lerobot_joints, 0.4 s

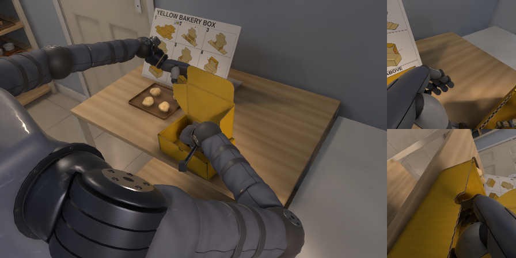R joints 44 28 -69 94 43 -44 -28, 543 -8 798, 45 -4 -89, 15 99 3, 50, tips 15 14 124, 20 78 125, 4 80 125, -12 81 121, -27 82 109. L joints 72 23 -82 35 136 -59 -23, 677 110 906, -37 -62 -70, -88 48 4, 66, tips 15 -6 125, 21 -87 125, 4 -87 125, -12 -88 121, -27 -90 109. Torso joints 704. Base. Camera -24 -417 1500, 60 45 -66, 56 -82 -5
{"right_j1.pos": 43.7, "right_j2.pos": 27.9, "right_j3.pos": -68.5, "right_j4.pos": 94.4, "right_j5.pos": 42.5, "right_j6.pos": -44.0, "right_j7.pos": -28.2, "right_grip.pos": 52, "right_thumb_x.pos": 14.8, "right_thumb_y.pos": 13.7, "right_thumb_z.pos": 124.3, "right_index_x.pos": 20.2, "right_index_y.pos": 78.1, "right_index_z.pos": 124.7, "right_middle_x.pos": 3.9, "right_middle_y.pos": 80.1, "right_middle_z.pos": 125.2, "right_ring_x.pos": -12.4, "right_ring_y.pos": 80.7, "right_ring_z.pos": 121.5, "right_little_x.pos": -27.3, "right_little_y.pos": 82.4, "right_little_z.pos": 108.8, "left_j1.pos": 71.5, "left_j2.pos": 22.9, "left_j3.pos": -81.7, "left_j4.pos": 35.2, "left_j5.pos": 135.9, "left_j6.pos": -58.9, "left_j7.pos": -22.8, "left_grip.pos": 69, "left_thumb_x.pos": 15.0, "left_thumb_y.pos": -6.0, "left_thumb_z.pos": 124.6, "left_index_x.pos": 20.7, "left_index_y.pos": -87.2, "left_index_z.pos": 125.5, "left_middle_x.pos": 3.9, "left_middle_y.pos": -87.4, "left_middle_z.pos": 125.5, "left_ring_x.pos": -12.4, "left_ring_y.pos": -87.8, "left_ring_z.pos": 121.4, "left_little_x.pos": -27.2, "left_little_y.pos": -90.1, "left_little_z.pos": 108.6, "t1.pos": 703.6, "forward.pos": 0.0, "left.pos": 0.0, "turn_left.pos": 0.0}

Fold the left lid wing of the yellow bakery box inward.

{"right_j1.pos": 43.6, "right_j2.pos": 27.1, "right_j3.pos": -69.4, "right_j4.pos": 92.3, "right_j5.pos": 42.6, "right_j6.pos": -44.2, "right_j7.pos": -28.9, "right_grip.pos": 57, "right_thumb_x.pos": 15.8, "right_thumb_y.pos": 14.0, "right_thumb_z.pos": 124.4, "right_index_x.pos": 25.4, "right_index_y.pos": 87.1, "right_index_z.pos": 126.7, "right_middle_x.pos": 3.9, "right_middle_y.pos": 80.6, "right_middle_z.pos": 125.0, "right_ring_x.pos": -12.4, "right_ring_y.pos": 80.8, "right_ring_z.pos": 121.4, "right_little_x.pos": -27.6, "right_little_y.pos": 83.2, "right_little_z.pos": 109.2, "left_j1.pos": 70.1, "left_j2.pos": 29.7, "left_j3.pos": -82.4, "left_j4.pos": 47.9, "left_j5.pos": 136.0, "left_j6.pos": -53.4, "left_j7.pos": -20.3, "left_grip.pos": 69, "left_thumb_x.pos": 15.0, "left_thumb_y.pos": -5.8, "left_thumb_z.pos": 124.6, "left_index_x.pos": 20.6, "left_index_y.pos": -87.4, "left_index_z.pos": 125.5, "left_middle_x.pos": 3.9, "left_middle_y.pos": -87.4, "left_middle_z.pos": 125.5, "left_ring_x.pos": -12.3, "left_ring_y.pos": -88.0, "left_ring_z.pos": 121.4, "left_little_x.pos": -27.2, "left_little_y.pos": -89.6, "left_little_z.pos": 109.1, "t1.pos": 703.1, "forward.pos": 0.0, "left.pos": 0.0, "turn_left.pos": 0.0}
